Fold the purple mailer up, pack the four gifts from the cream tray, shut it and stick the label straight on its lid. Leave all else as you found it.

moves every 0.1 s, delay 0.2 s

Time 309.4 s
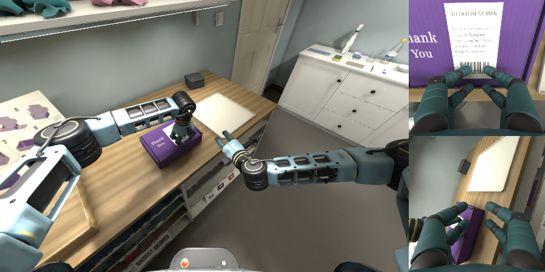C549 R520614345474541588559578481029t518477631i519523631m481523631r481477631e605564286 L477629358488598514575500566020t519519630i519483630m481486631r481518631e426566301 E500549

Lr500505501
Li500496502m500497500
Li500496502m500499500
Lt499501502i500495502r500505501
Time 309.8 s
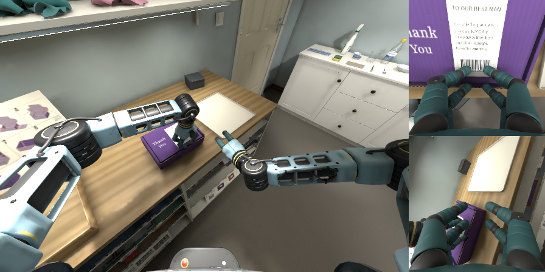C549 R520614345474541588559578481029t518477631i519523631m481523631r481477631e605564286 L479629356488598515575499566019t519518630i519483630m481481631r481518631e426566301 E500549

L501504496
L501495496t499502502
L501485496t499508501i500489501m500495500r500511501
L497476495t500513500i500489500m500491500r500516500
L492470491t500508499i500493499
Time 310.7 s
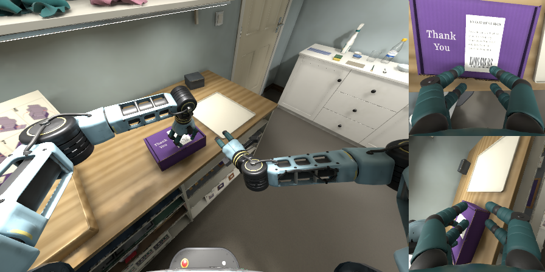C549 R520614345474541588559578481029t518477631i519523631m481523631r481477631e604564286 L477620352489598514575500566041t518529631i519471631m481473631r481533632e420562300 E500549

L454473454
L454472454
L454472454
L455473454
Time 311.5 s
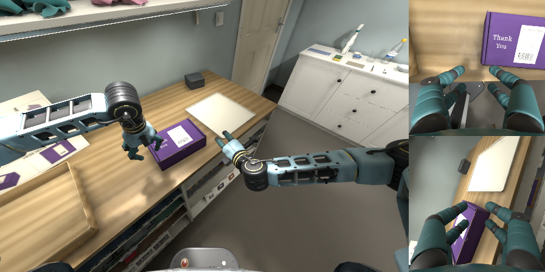C549 R520614345474541588559578481029t518477631i519523631m481523631r481477631e605564286 L447601323489598515576499566040t519528631i519472631m481472631r481529631e386555276 E500549

hold
hold
hold
hold
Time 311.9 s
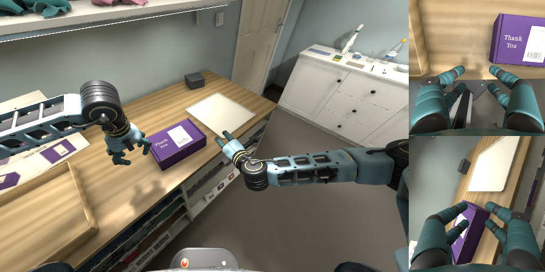C549 R520614345474541587559578481029t518477631i519523631m481523631r481477631e605564286 L443599319489598514575500566040t519528631i519472631m481472631r481529631e384554273 E500549

hold
hold
L500500499
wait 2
R492506498498502504500t500505500i500496500m500496500r500504500e491503507 L504504514t500504500i500496500m500496500r500504500
R483513496495504508500 L508508530500501500500
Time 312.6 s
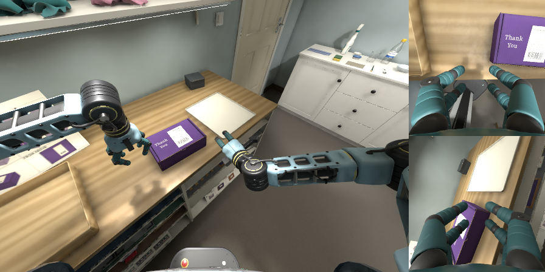C549 R520614345474541588559578481029t518477631i519523631m481523631r481477631e605564286 L443599319488598513575500566040t519528631i519472631m481472631r481529631e384554273 E500549

R473522496493506513500t500505500i500496500m500496500r500504500 L512513547500502500500r500503500
R467527495491507516500t500505500i500496500m500496500r500504500 L515516556
R463529494491508518500i500496500m500496500r500504500 L517518561501502500500e534505535
R462529493490508518500i500496500m500496500r500504500 L518518562501502500500e536504533
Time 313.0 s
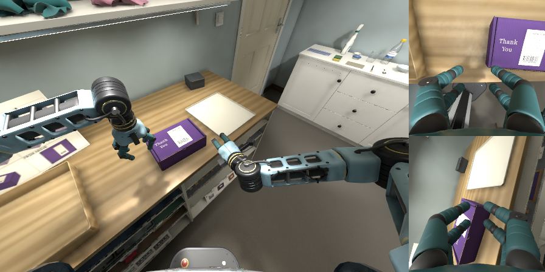C549 R515618345474543587552582475021t518482631i519519631m481520631r481481631e600567289 L445601328489599513576500565047t519532631i519469631m481469631r481532631e388555279 E500549

R462529493490508518500t500502499 L518517562502502500500
R463528493490508518500t500505499i500493498m500493498r500507498 L518517562502502500500
R469524495491507516500t500501500i500499500m500498500r500502500 L518517563502502500500
R476519497493506513500t500503499i500495498m500494498r500506498 L517517562503502500500
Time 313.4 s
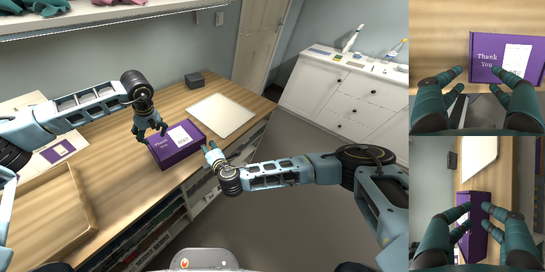C549 R501630343473547584529587460012t518486630i519515631m481515631r481485631e587580292 L451608351489599512577501563048t519532631i519468631m481468631r481532631e404557293 E500549

R483513500496503509500t500498501i500502501m500502501r500498501 L517517558503503500500
R488508502m500502501 L515516552
R491505504499500502500 L511517539
R493505505 L507519525
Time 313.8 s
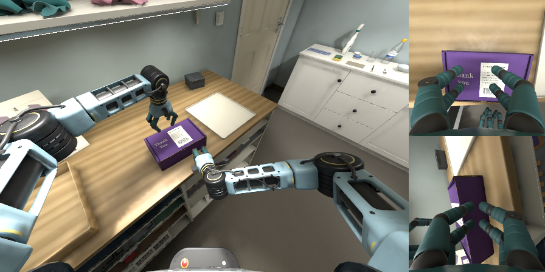C549 R493636342471550582514587452007t518488630i519511630m481511630r481489630e582584292 L456613369490599512579501562048t519532631i519468631m481468631r481532631e418558300 E500549

R493504506t500499500 L504522512
R493503507 L501524505
R493503508 L500522501
R493503508 L500518500
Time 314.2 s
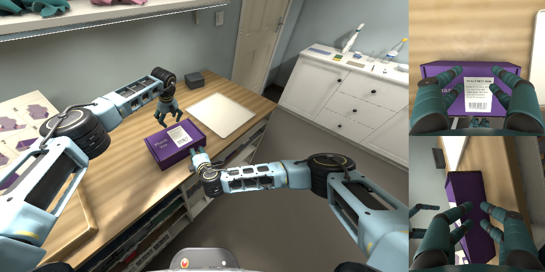C549 R490638344471550582513587452011t518486631i519514631m481514631r481486631e578586293 L459621380490599513580500561048t519532631i519468631m481468631r481532631e434561303 E500549

L501514498
R498500502 L500510498
L500508498
L500508498
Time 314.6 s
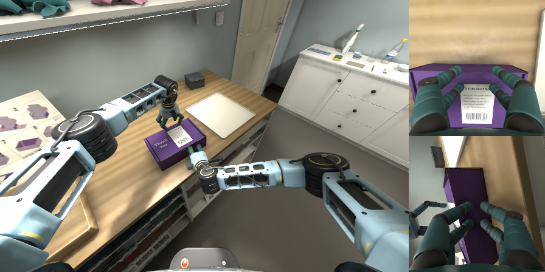C549 R488639347471550581513587452012t518486631i519514631m481514631r481486631e576586293 L460627381490599513580500561048t519532631i519468631m481468631r481532631e436563303 E500549

hold
L501508498
L504508493r500500501
L508508488
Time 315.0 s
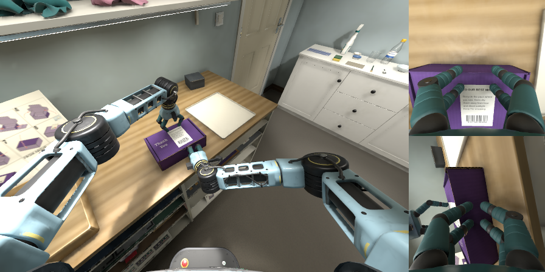C548 R488639348471550582513587452012t518486631i519514631m481514631r481486631e575586294 L460628382490598514580500560048t519532631i519468631m481468630r481532631e437564304 E500549

L511509484
L512509482
L512509482
L513509482m500499502
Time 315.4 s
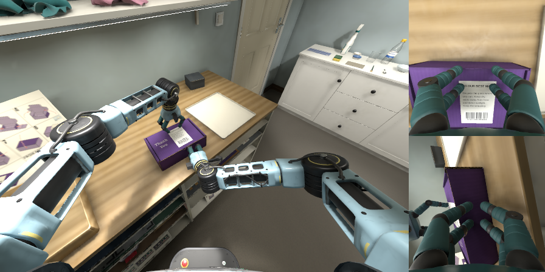C549 R488639348471550582513587452012t518486631i519514631m481514631r481486631e576586294 L462628379490598514580500560048t519532631i519468631m481468630r481532631e434564303 E500549

L513509481
L513509481m500498502
L513509481r500501501
L513509482
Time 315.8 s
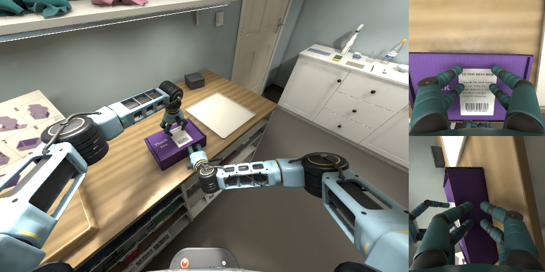C548 R488639348471550582513587452012t518486631i519514631m481514631r481486631e576586294 L465628374490598514580499560048t519532631i519468631m481469631r481532631e429565303 E500549

L513509482
L513510482m500497502r500501501
L513510481
L513510481
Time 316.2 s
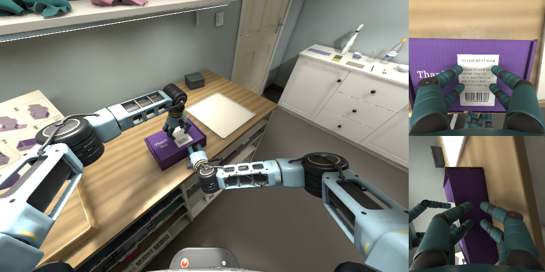C549 R488639348471550582513587452012t518486631i519514631m481514631r481486631e576586294 L469628369490598514580500560048t519532631i519468631m481469631r481532631e427565302 E500549

L513510481r500501501
L512510482
L509510487500500500500
hold
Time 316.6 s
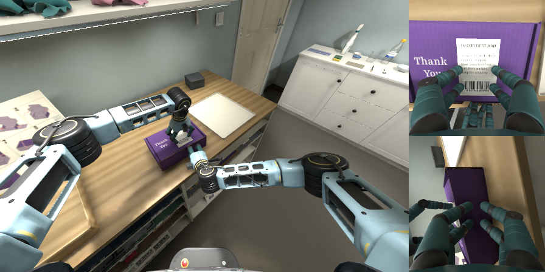C548 R488639348471550582513587452012t518486631i519514631m481514631r481486631e576586294 L473628363490598514580500560048t519532631i519468631m481468631r481532631e426565302 E500549

hold
Lm500498501
hold
hold
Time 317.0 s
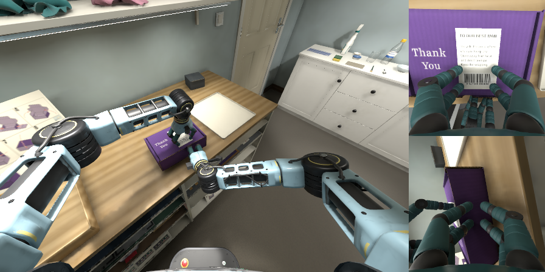C548 R488639348471550582513587452012t518486631i519514631m481514631r481486631e576586294 L475628361490599514580500560048t519532631i519468631m481467631r481532631e425565301 E500549

L501509497
Lm500499501
R506496494 L501504497
R516489482 L500494498
R529478478t500488500i500512500m500512500r500487500 L499484497
R541466483t500486500i500514500m500514500r500486500 L497474495
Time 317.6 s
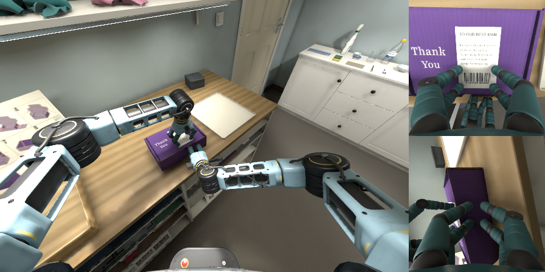C549 R489638346470550581513587452012t518486631i519514631m481514631r481486631e576586294 L476628360490599513580500560048t519532631i519468631m481467631r481532631e425565301 E500549

R547458492i500512500r500488500 L489470487m500501499r500499499
R550454499e550464487 L477471477
R548456502 L466472469
R542461503 L458472463
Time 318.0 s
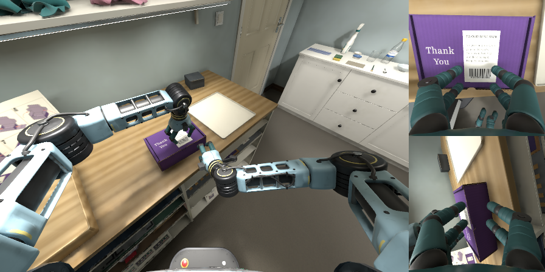C549 R502627341470550581513587451037t518473631i519526631m481526631r481474631e589580290 L473621358490598514580500560048t519532631i519468631m481467632r481532632e421563300 E500549

R531471502 L455472460
R518483501 L454472459
R508492500 L454472459
R503497500 L454472459
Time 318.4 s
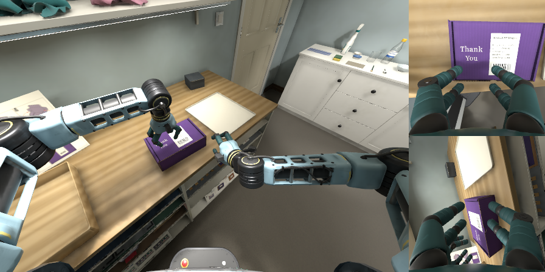C549 R515615342470550581513587452040t518472631i519528631m481528631r481472631e604570285 L460611346490598515580499560048t519532631i519468631m481467631r481532631e405559294 E500549

L457473462
L463477466
L473483474
L485490485
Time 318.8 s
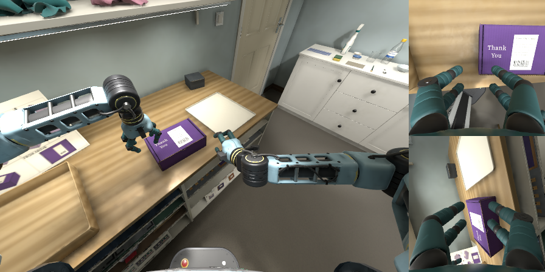C549 R517614343470550581513587452040t518472631i519528631m481528631r481472631e606568284 L445602333490598516580499560048t519532631i519468631m481467631r481532631e390555281 E500549

hold
L498499498
hold
hold
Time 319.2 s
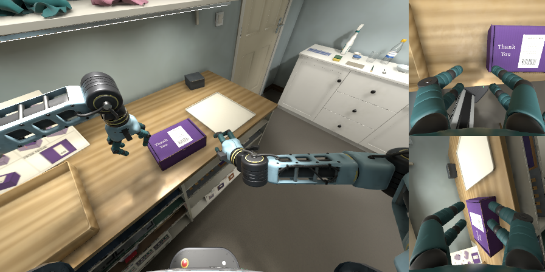C549 R517614343471550581513587452040t518472631i519528631m481528631r481472631e606569284 L440599328490598514580500560048t519532631i519468631m481467631r481532631e385554274 E500549

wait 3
R500500498
hold
R500499498
hold
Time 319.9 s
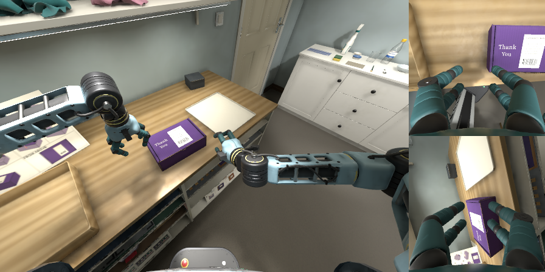C549 R517614342471550581513587452040t518472631i519528631m481528631r481472631e606569284 L440599328489598514580500560048t519532631i519468631m481467631r481532631e385554274 E500549

hold
hold
hold
hold
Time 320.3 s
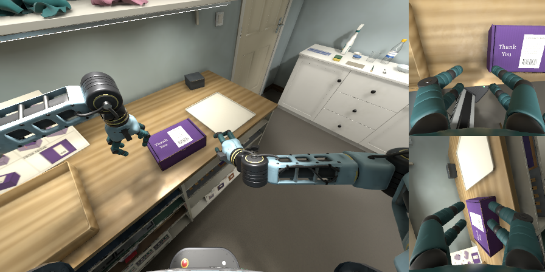C549 R517614342471550581513587452040t518472631i519528631m481528631r481472631e606569284 L440599328490598514580500560048t519532631i519468631m481467631r481532631e385554274 E500549

hold
hold
hold
hold
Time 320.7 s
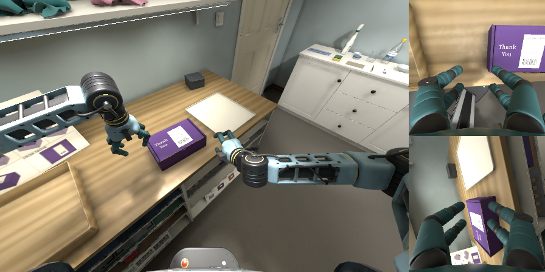C549 R517614342471550581513587452040t518472631i519528631m481528631r481472631e606569284 L440599328490598514580500560048t519532631i519468631m481467631r481532631e385554274 E500549

done
